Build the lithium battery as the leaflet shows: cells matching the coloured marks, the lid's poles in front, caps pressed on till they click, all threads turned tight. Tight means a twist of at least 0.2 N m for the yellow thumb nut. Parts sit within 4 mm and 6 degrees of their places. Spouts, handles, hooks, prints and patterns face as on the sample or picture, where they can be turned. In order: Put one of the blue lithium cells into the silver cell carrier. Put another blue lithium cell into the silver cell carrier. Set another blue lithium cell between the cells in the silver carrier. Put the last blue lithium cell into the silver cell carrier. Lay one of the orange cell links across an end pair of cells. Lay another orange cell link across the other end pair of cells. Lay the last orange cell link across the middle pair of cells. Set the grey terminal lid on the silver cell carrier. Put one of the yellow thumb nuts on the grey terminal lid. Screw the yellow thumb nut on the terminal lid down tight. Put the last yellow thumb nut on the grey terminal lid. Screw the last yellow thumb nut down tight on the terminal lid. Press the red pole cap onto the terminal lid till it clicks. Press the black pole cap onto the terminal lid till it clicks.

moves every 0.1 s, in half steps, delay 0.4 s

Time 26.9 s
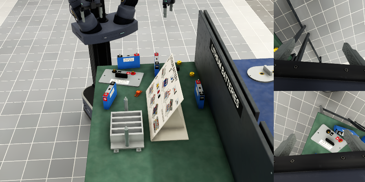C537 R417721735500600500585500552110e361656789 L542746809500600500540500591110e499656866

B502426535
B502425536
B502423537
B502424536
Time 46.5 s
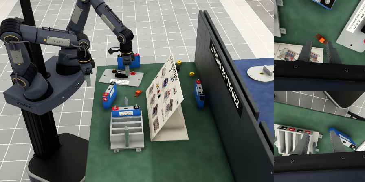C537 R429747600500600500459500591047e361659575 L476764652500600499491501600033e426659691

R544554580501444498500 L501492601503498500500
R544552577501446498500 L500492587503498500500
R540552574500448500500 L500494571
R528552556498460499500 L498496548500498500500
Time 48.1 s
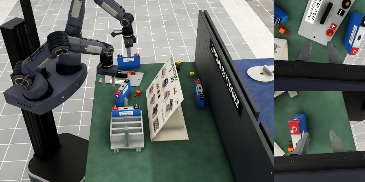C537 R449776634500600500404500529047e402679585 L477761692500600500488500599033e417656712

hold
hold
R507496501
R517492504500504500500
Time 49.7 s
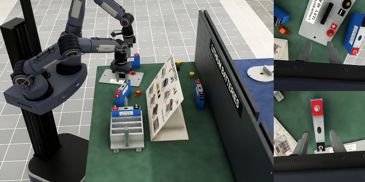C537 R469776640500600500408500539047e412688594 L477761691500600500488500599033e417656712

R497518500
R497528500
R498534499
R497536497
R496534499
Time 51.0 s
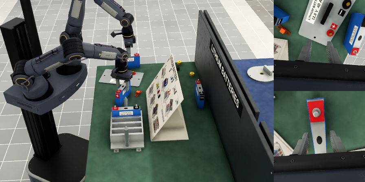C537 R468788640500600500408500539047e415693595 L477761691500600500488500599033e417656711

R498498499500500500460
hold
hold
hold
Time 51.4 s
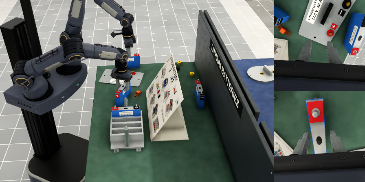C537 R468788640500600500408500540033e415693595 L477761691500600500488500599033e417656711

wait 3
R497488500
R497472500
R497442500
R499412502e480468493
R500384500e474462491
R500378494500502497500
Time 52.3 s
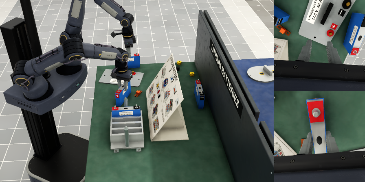C537 R468788640499600500408499540027e415693595 L477761691500600500488500599033e417656712

R501382480500508497500
R501392462500516500500
R502412436500526500500
R505432415501536498500
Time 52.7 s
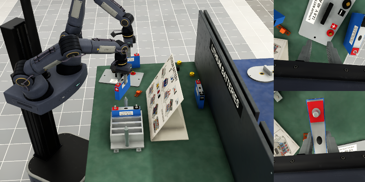C537 R468770639499600500408499540027e409685593 L477761691500600500488500599033e417656712

R506456397500544497500
R506470392498546499500
R505480393500544500500
R506482395500544500500
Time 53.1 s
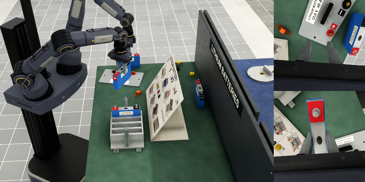C537 R469751630499600500415500553027e402678588 L477761691500600500488500599033e417656712

R506482392500546500500
R506482395500546500500
R505484396498546499500
R506488392498546499500
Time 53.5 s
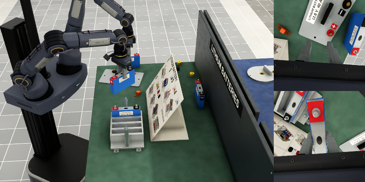C537 R471747607500600500438500578027e397677580 L477761691500600500488500599033e417656712

R506504397500544500500
R504528409500538500500e510532467
R502556433500528500500
R501572456500520500500
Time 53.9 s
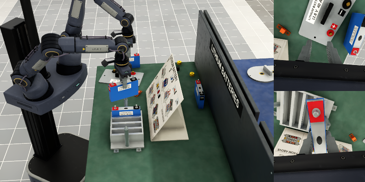C537 R473746584500600500469500595027e395678575 L477761691500600500488500599033e417656712

R497570482
R497556497500502500500
R497538503
R499518502
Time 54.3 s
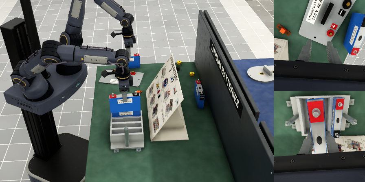C537 R475756566500600500494500600027e397685568 L477761691500600500488500599033e416656712

R497502500
hold
R496488502
hold
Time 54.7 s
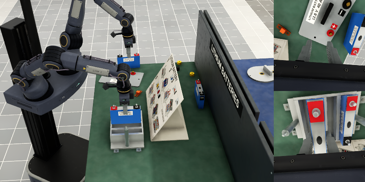C537 R475769564500600500497500600027e399688567 L477761691500600500488500599033e416656712

hold
hold
R497488503
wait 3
R499498502
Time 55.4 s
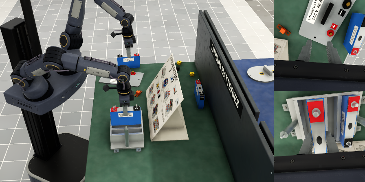C537 R475770564500600500496500600027e399688567 L477761691500600500488500599033e416656712

R500508500
R498516499
R498520499
R497528500
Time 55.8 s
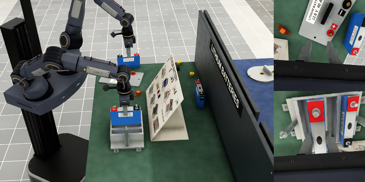C537 R475770565500600500496500600027e400689567 L477761691500600500488500599033e416656712

R497536500
R497534500
R496526502
R496514502
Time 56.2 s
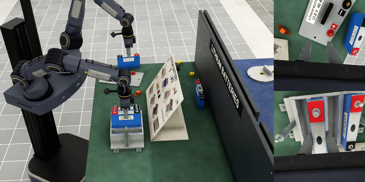C537 R475777564500600500496500600027e401691566 L477761691500600500488500599033e417656712

R499506502
R499498502
hold
R497492500
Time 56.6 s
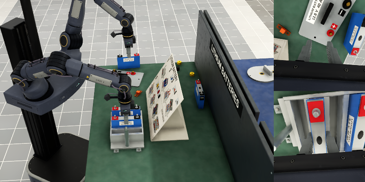C537 R475785565500600500496500600027e403694565 L477761691500600500488500599033e416656712

hold
R497500500500500500510
R497500500499502502506
hold
R497500500500500500500
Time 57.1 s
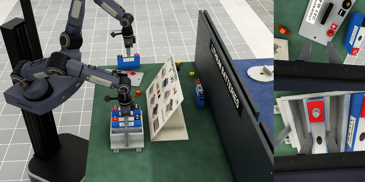C537 R475786564500600500496500600027e403695565 L477761691500600500488500599033e417656712

hold
hold
L496498502500500500514
R497488500 L497500510
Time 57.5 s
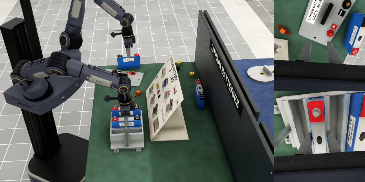C537 R475786565500600500497500600037e403695565 L477761691500600500488500599033e417656711

R497470500 L496504523
R496444502 L495510546
R492424503500498500500 L492516567
R474426512500492500500 L492518586
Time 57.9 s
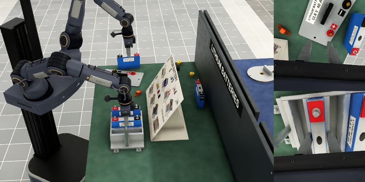C537 R475785565500600500497500600033e403695565 L477761692500600500488500599033e417656712

R451440521500486500500 L492522596
R426462531500478500500 L492522596
R407478541500472500500e430446490 L491524590
R397488546502468501500 L494532571
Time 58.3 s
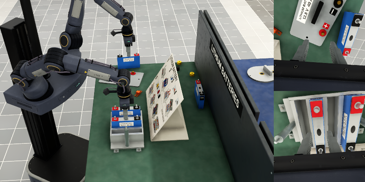C537 R473771566500600500494500600033e398687567 L476765705500600499488501599047e416656715

R396490548502468501500 L497538547
R397490546500468500500 L497532521
R394490546500468500500 L496522507
R396488548502468501500 L496510502
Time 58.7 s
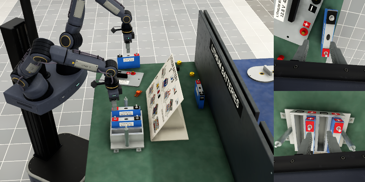C537 R455766574500600500475500597033e383675565 L475771724500600499488501599047e419658717

R394488546500468503500
R397490546499468502500
R400490546500468500500
R414492539502474501500
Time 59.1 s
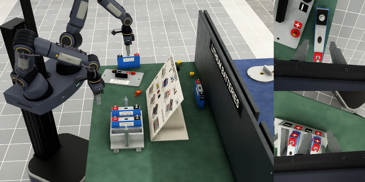C537 R433764584501600500452500588033e367665568 L475776727500600500488500599047e423660716

R430492532502478501500
R452494522502486501500
R470496514502492501500
R485498505502496501500
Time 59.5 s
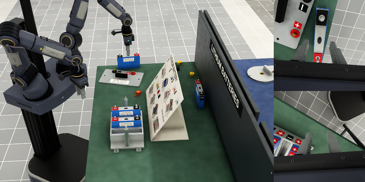C537 R412762593501600499434501575033e351659573 L475776727500600500488500599047e423660716

hold
R497500500500500500500
hold
hold
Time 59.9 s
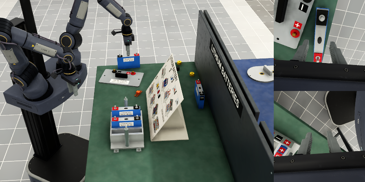C537 R405761597500600500428500570033e345657575 L475776727500600500488500599047e423660716

L500506500
L500516500
L499528502
L499534502
L497534500
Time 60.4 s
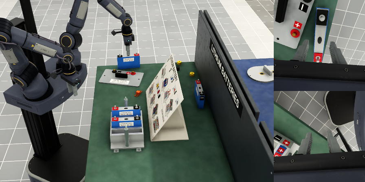C537 R405761597500600500428500570033e345658575 L475777727500600500488500599047e424660716

L497532500
L497524500
L497516500
L497508500
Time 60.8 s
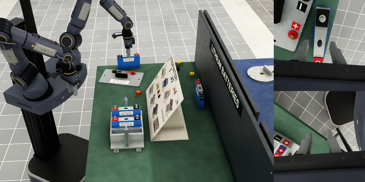C537 R405761597500600500428500570033e345658575 L475784727500600500488500599047e430663715

hold
hold
L500498500500500500460
L500498500500500500460
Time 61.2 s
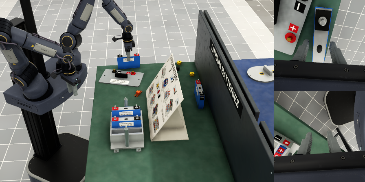C537 R405761597500600500428500570033e345657575 L475788727500600500488500599047e433664715

L497498500500500500460
hold
L497498500500500500461
hold
hold
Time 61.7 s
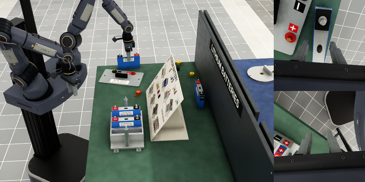C537 R405761597500600500428500570033e345657575 L475788727500600500488500599039e433665715

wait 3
L498488499
L498472499
L500442494
L499414486
L497398461
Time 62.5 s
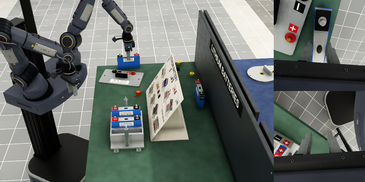C537 R405761597500600500428500570033e345658575 L475788727500600500488500599027e433664715

L498404435500502497500
L499432412
L498458398
L499470391500502500500
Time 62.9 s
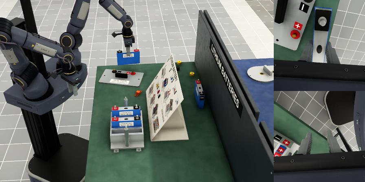C537 R405761597500600500428500570033e345657575 L475774724499600500488500599027e421659715

L499472391
L499472388
L497472392498502499500
L497472390e515498455
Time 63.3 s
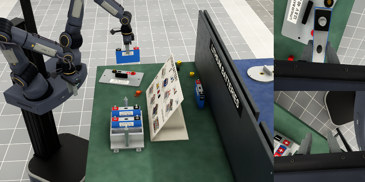C537 R405761597500600500428500570033e345658575 L475765703500600500489500599027e415656715

L497472392500502500500
L497472390500504500500
L497474392
L497472390498502499500
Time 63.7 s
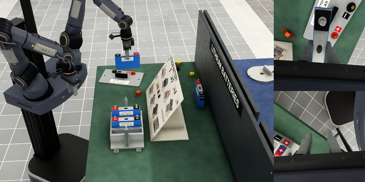C537 R405761597500600500428500570033e345657575 L475761680500600500490500599027e418656708

L499472391
L498472395498502499500
L498472395
L497472392498502499500
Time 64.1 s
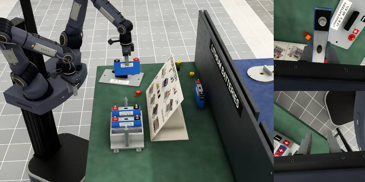C537 R405761597500600500428500570033e345657575 L475757656499600500492500600027e422657696

L499472391
L497472392500502500500
L497472392
L499472391498502499500
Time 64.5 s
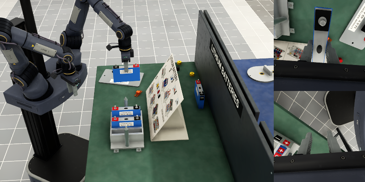C537 R405761597500600500428500570033e345657575 L475753633500600500493500600027e424659682

L500472392
L500472392498502499500
L499476391498504499500
L499494397
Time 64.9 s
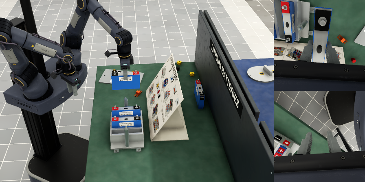C537 R405761596500600500428500570033e345657575 L475749610499600501494499600027e427666666

L500516408
L500546432
L502566454
L503568481
